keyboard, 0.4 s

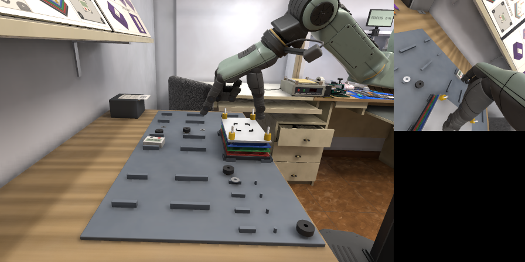R 90 150 535, -1 96 27, -100 -3 6, 82, tips 20 -13 147, 19 125 148, 8 52 90, -13 49 80. Base. Camera 281, 1 36 93, 100 -3 0

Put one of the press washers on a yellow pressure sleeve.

> a13 r13 w37 k3 x23 thumb 0 16 1 index 0 -13 2
